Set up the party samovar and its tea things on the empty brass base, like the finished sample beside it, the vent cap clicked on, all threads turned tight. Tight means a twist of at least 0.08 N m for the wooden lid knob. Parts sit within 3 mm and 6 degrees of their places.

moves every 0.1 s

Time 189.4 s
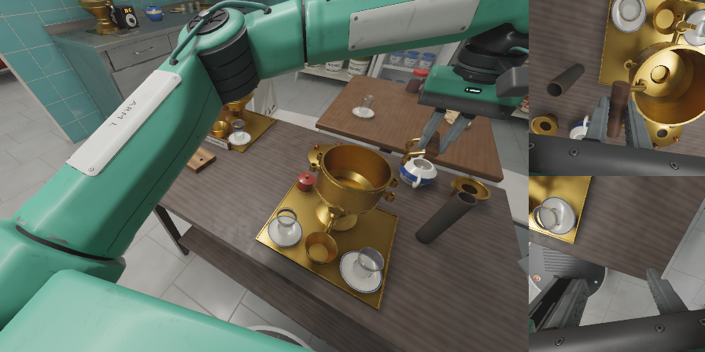C546 R596573276500600500600500499070e658538211 L579565326503600498415503553018e485527335 E515546

L507537495
L502529498500500499500
L500518498
L499508499
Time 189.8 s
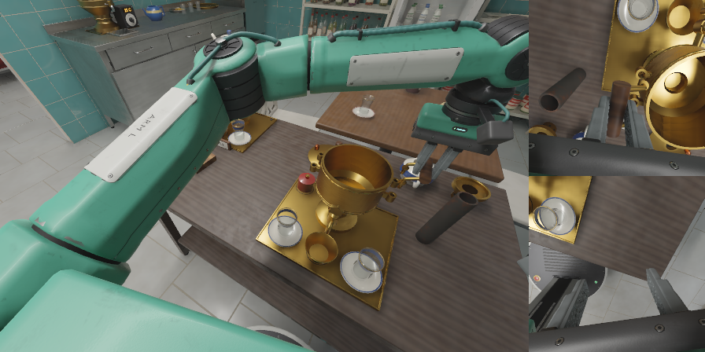C546 R596573276500600499600500499070e658538211 L581578324504600498415504553018e487534336 E515546

hold
hold
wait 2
L497499499
L496499500
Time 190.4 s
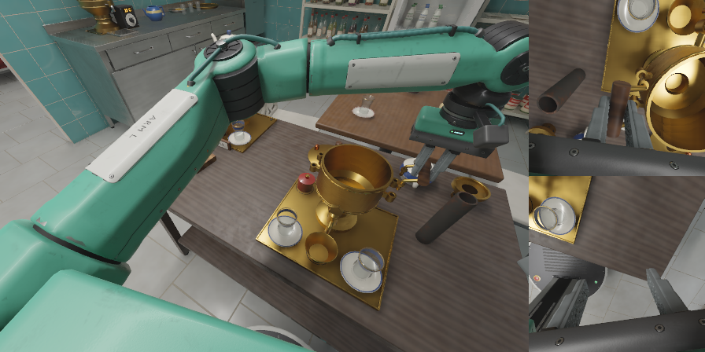C546 R596573276500600500600500499070e658538211 L581578324504600498415504553018e486535336 E515546

hold
hold
hold
hold
L498501499
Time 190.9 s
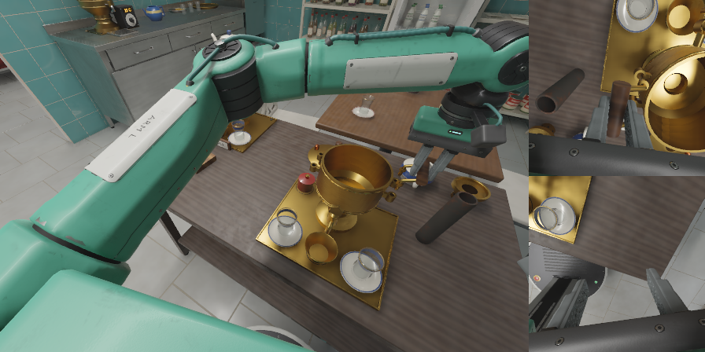C546 R596573276500600500600500499070e658538211 L580579325504600498415504553018e486535337 E515546

L498502499
L499503499
L499504498
L498505498
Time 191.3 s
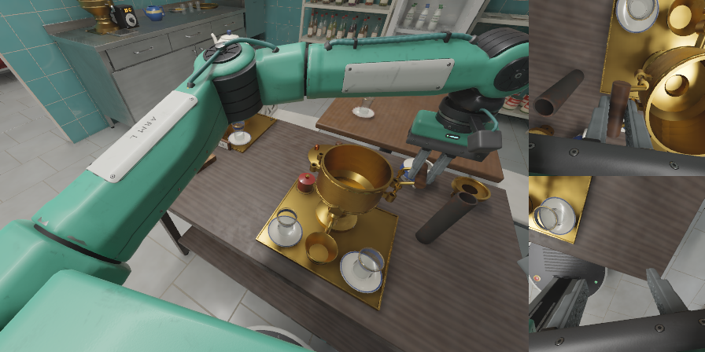C546 R596573276500600500600500499070e658538211 L580581324503600498415504553018e486536337 E515546

L498505499e500500500
L499504499
L499503498
L499505498
